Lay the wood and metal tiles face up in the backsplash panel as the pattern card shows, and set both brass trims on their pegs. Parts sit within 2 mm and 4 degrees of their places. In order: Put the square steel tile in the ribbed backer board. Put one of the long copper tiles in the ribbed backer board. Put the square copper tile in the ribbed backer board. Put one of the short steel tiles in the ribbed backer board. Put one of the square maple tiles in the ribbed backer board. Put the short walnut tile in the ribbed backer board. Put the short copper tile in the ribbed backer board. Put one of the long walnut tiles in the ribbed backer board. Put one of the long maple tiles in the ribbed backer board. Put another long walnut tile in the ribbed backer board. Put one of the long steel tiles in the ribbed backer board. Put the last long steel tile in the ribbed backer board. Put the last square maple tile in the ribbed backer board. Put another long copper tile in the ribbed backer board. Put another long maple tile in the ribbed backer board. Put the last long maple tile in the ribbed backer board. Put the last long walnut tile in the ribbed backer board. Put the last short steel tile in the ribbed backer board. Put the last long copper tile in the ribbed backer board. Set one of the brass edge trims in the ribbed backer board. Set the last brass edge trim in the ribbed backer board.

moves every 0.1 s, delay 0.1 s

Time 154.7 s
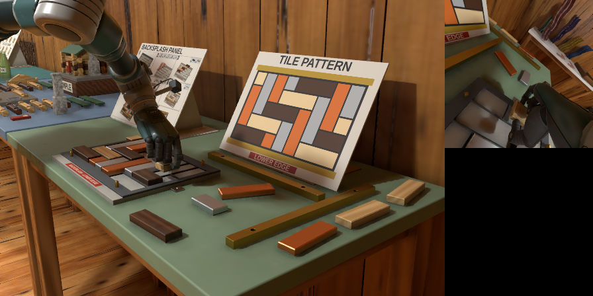C517 R469587493501600498562498421019t517523607i517569608m507545562r490543555l478542551e440499443

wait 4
R499503499
R499508499500500499500
R499511500
R499511500
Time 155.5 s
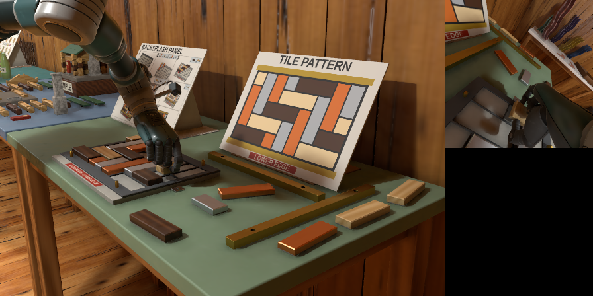C517 R469590493502600498562497421019t517523607i517569608m507545562r490543555l478542551e441499444

R499509500
R499507500
R499504500
R499502500t499508497i501492497
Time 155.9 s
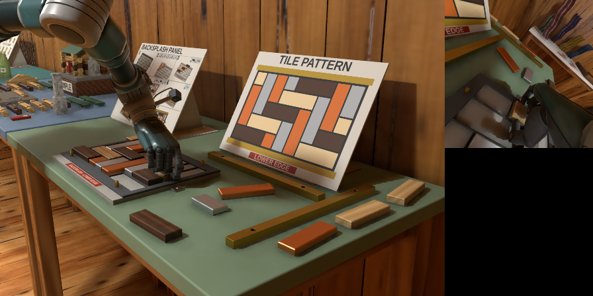C517 R469593493502600498562497421019t517523607i517569608m507545562r490543555l478542551e442500446

Rt500503499i501497499
Rt500499500i500501500
Rt500498500i500501500
Rt500497500i500502500
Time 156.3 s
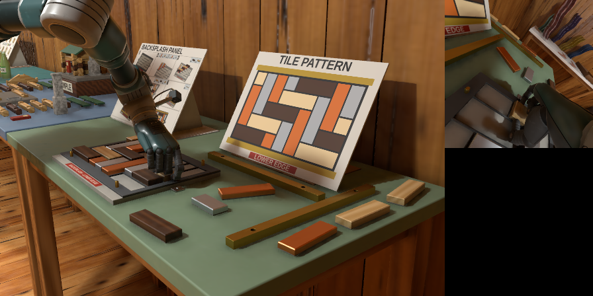C517 R469594493502600498562497421022t517521607i517571608m507545562r490543555l478542551e442500446

Rt500497500i500502500
Rt499496500i499504500
Rt499498500m500499503r500498502l500499502
Rt499500500m500498507r500499504l500499503
Rt500501500m500498508r500498507l501498506
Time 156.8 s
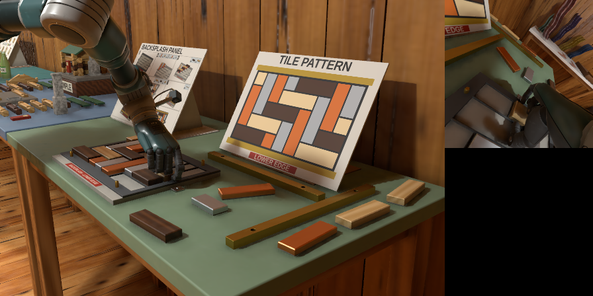C517 R469594493502600498562497421027t516518607i516574608m507544564r490542557l478541552e442500446

Rm500499507l500499504
Rm500501505r500500503l500500502
Ri500500499r500500502l500500502
R499498500r500500502
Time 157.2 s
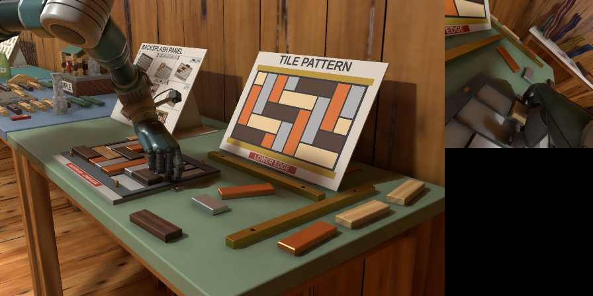C517 R469594493502600498562497421026t516518607i516575608m507543573r490541563l478540556e442500446

R499490500r500500502
R501480499500501500500t500499500i500502500r500500502l501500501
R510472495500505500500e491497488
R521471491500508500500r500499501
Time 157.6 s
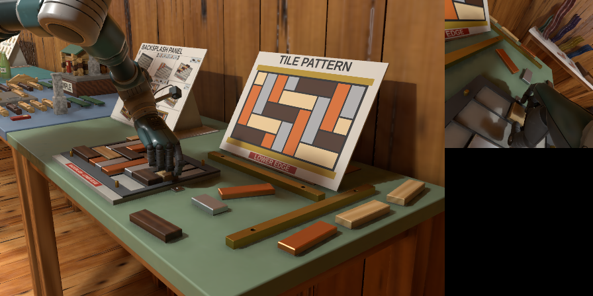C517 R470588493502600498561497421027t516518607i516576607m507544574r490541565l479540558e440499443

R535477487500511500500m500500501l500499501
R544486483500512500500
R550494482500512500500
R550498481500512500500
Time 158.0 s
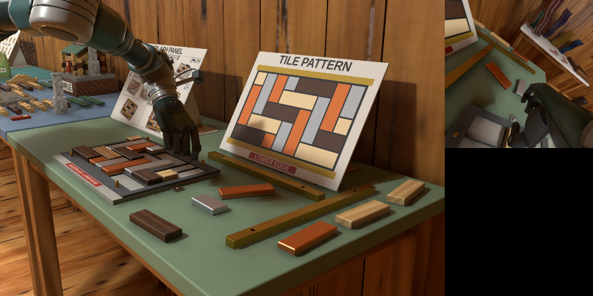C517 R485580487501600498548497412028t516517607i516576607m507544574r490540566l478539559e439499443

R549501481499512500500
R548503481499512499500
R542509484499510499500
R533514487500509499500
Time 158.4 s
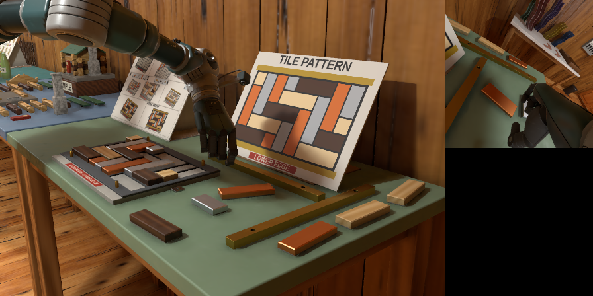C517 R506582480500600497532497405028t516517607i516576607m507544574r490540566l478539559e444503450

R519517492500506499500
R509515496500504499500
R502510499
R499505499
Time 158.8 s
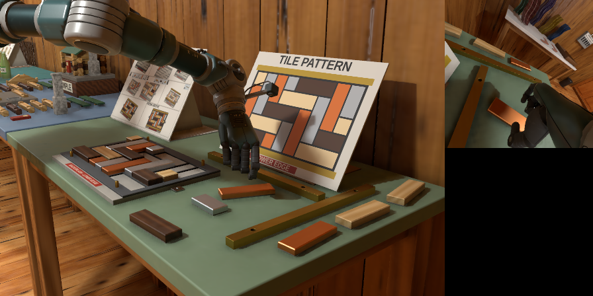C517 R514588477500600497525497403028t516517607i516576607m507544574r490540566l478539559e447506455

R498502499
hold
hold
hold
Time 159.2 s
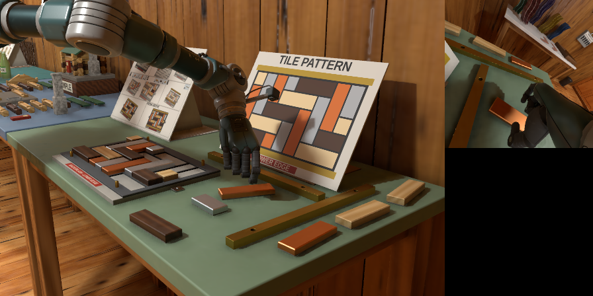C517 R514589477500600497525497403028t516517607i516576607m507544574r490540566l478539559e447506455

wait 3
R498505501
R498511501
R499515501
R499514499
R499511500
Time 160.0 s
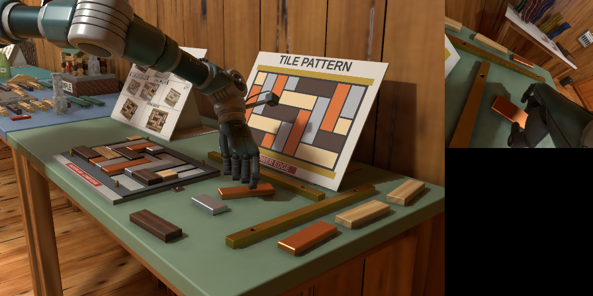C517 R514594477500600497525497403028t516517607i516576607m507544574r490540566l478539559e448507457

R498507500
R498503500
R498501499
hold
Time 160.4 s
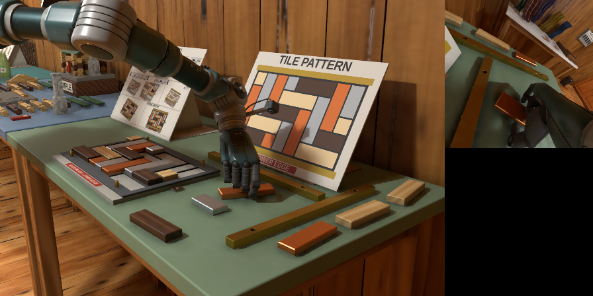C517 R513597477500600497525497403028t516517607i516576607m507544574r490540566l478539559e449508458

hold
Rt500503499i500497500
Rt500506499i500495500
Rt500505500
Ri500495500
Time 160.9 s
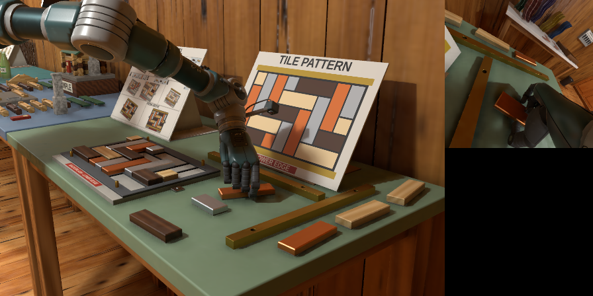C517 R513597477500600497525497403022t516521606i517573607m507544574r490540566l478539559e449508458

Rt500497500i501495500
Ri500499500
Rt500503499i500497499m500500498r500500499l501500499
Rt500509498i501493497m500500497r500500497l501500497
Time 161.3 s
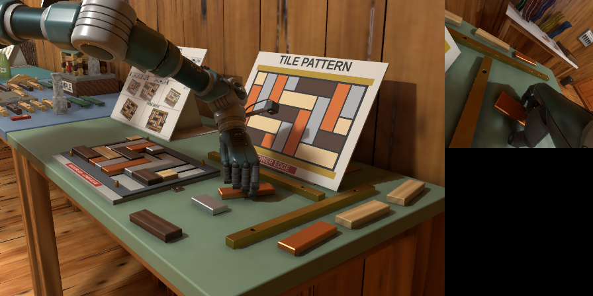C517 R513597477500600497525497403022t516520606i517570607m507544574r490540566l479539559e449508458

Rt501512497i502489495m500500497
Rm500500497r500500497l501500497
Rt501512496i502487495m500500497r500500497l501500497
Rm500500497
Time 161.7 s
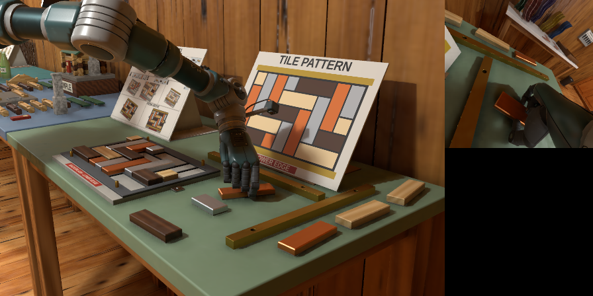C517 R513597477500600497525497403019t516523606i517569607m507544570r490540562l479539555e449508458

Rt501512496m500500497r500500497l500500498
Rm500500497r500501497l500500498
hold
Rm500500497r500501498l500501498
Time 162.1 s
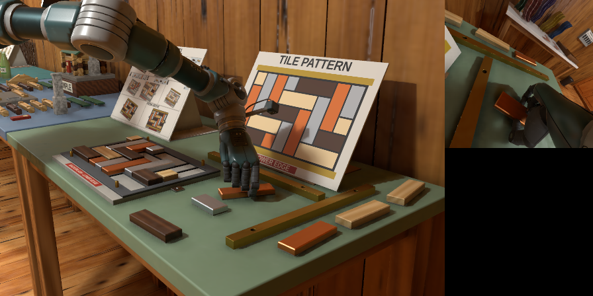C517 R513597477500600497525497403019t516523607i517569608m507544566r490540558l479539553e449508458

hold
hold
R498490499m500501498r499501499l500501499
R498479500
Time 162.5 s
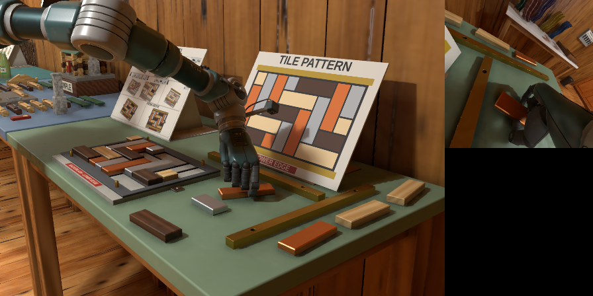C517 R513596477500600497525497403019t517523607i517569608m507544564r490541557l479540551e448508458

R494467503501497500500
R488461507503493501500r500501499l500501500
R477463514505491501500
R467471522506491502500e487491477
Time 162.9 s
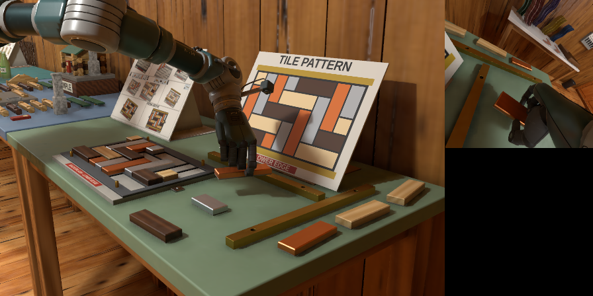C517 R511584479500600499530500405019t517523607i517569608m507545563r490542556l478541551e446504452

R460484528506490502500
R457493530505490502500
R456499531505490503500
R456500532505490503500
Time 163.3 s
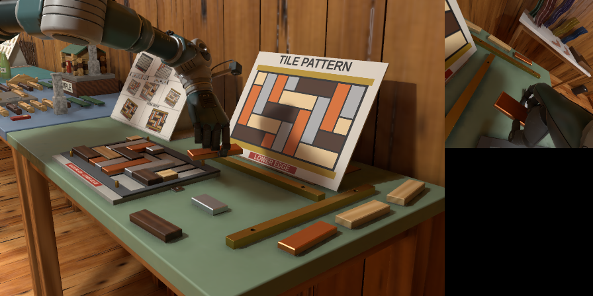C517 R492578492496600508545508411019t517523607i517569608m507545563r490542556l478542551e440500444

R456502531505490503500
R457504529505490503500
R464510525505491504500
R472515520504492503500
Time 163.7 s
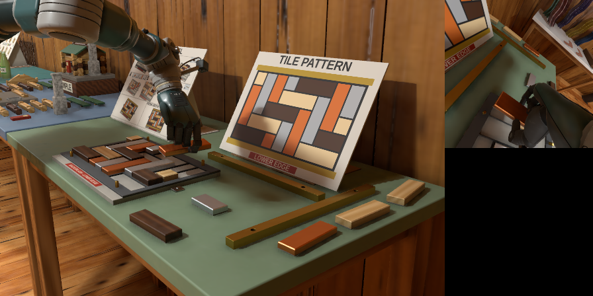C517 R476580503491599513556516419019t517523607i517569608m507545563r490542556l478542551e440500444

R482517513503495502500
R490515506502496502500
R496510502
R498505500
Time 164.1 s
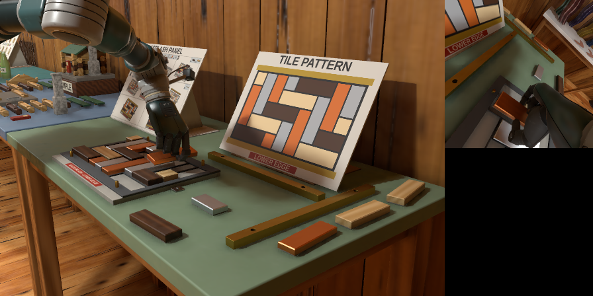C517 R471586507487598515560520423019t517523607i517569608m507545563r490542556l478542551e441501445

R499501500
hold
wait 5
R499503499
R499508499500499499500
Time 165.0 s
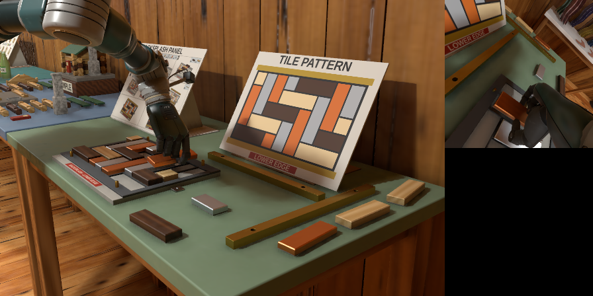C517 R471587507487598516560520423019t517523607i517569608m507545563r490542556l478542551e442501446

R499511499
R499510500
R499508500
R499506500
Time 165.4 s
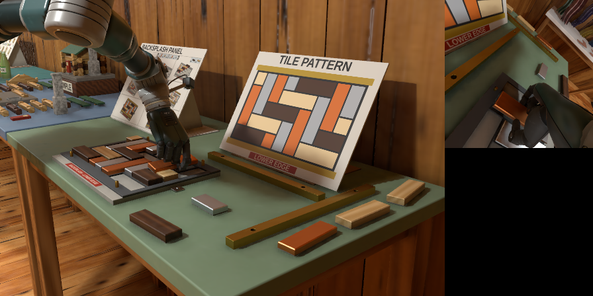C517 R471591507487598516561520423019t517523607i517569608m507545563r490542556l478542551e443501447

R499504500
R499503499t500510497i502490497r500501500
Rt500503499i501496499
R500501499499500500500t500499500i500501500r500499500
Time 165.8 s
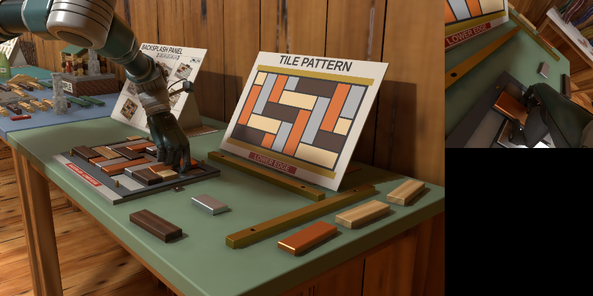C517 R471593507488598516561520423019t517523607i517569608m507545563r490543556l478542551e443502448

Rt500498500r500499500
Rt499498500i499502500
Rt500497500i500503499
Rt500496501i500504500
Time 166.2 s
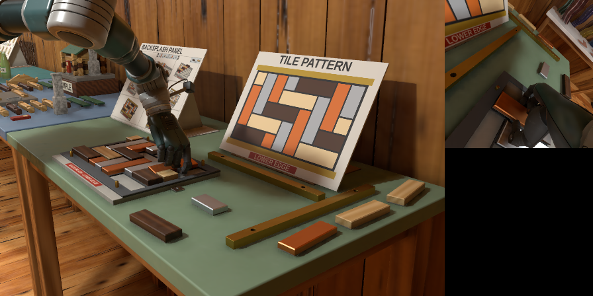C517 R471593507487598515561520423022t516521606i517571608m507545563r490542556l478542551e443502448

Rt500496501
Rt499497501
Rt499497501
hold
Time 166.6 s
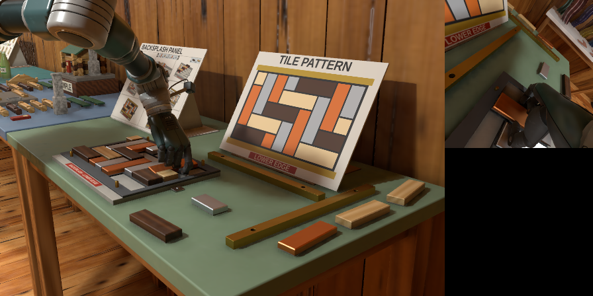C517 R472593507488598515561519423027t516518607i517574608m507545563r490542556l478542551e443502448

R497501501
Rt500498500
R497500501
R498494501
R498486501
R499477500t500501500i499501500m500499503r500499502l500499501e494498490
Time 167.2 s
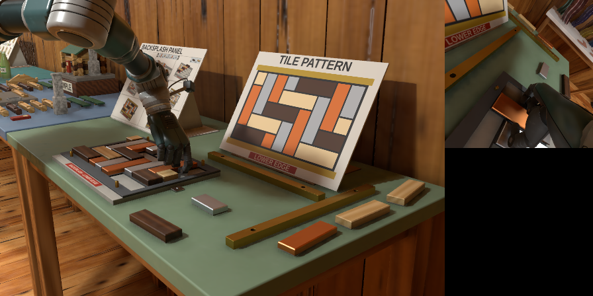C517 R471591507488598515561519423029t516516607i517574608m507545563r490542556l478542551e442501447

R498471499t500502500m500499507r500497503l500499503e492498488
R498471499m500498507r500499506l500499503
R498475500t500502500m500499507r500500504l501499506
R499483501m500500505r500500503
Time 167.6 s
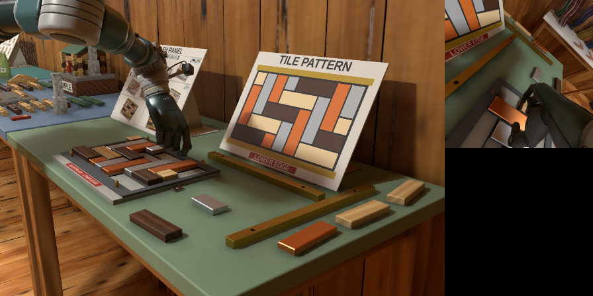C517 R471580507488598515561519423026t516518607i516575608m507543570r490540562l478540555e440500443

R499489500r500500502l501499504
R499495500r500500502
Rr500500502
Rr500500502l500500501
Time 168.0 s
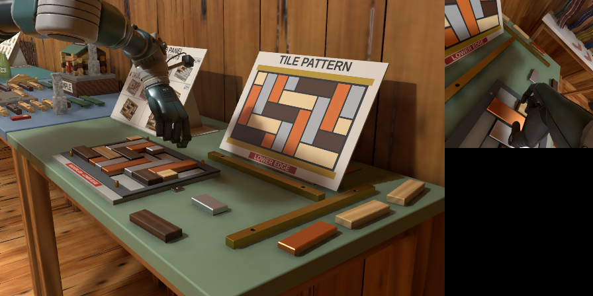C517 R471577507488598515561519423025t516519607i516575608m507544574r490540565l479539559e439500443

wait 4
R499500501
hold
hold
hold
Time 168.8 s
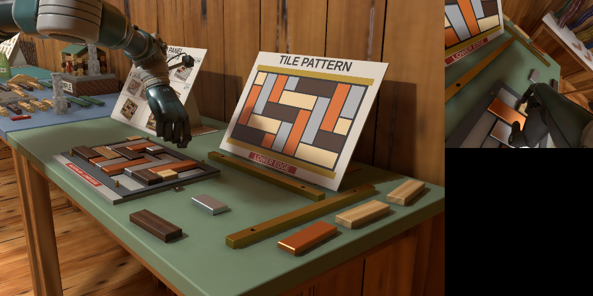C517 R471577507488598515561519423025t516519607i516575608m507544574r490540565l479539560e440500443

hold
B499497500
B497493500
B494487500
B491482500
B489476500
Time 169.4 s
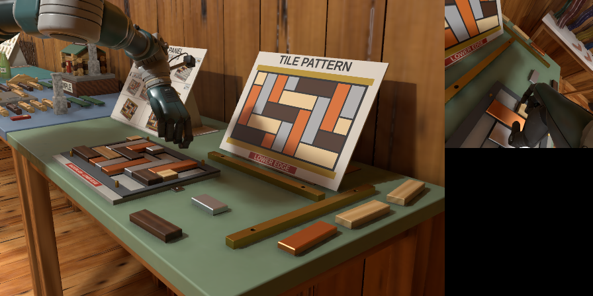C517 R473577505488598515561519423025t516519607i516575608m507544574r490540565l479539560e442500439

B487472500
B486467500
B484464500
B482460499
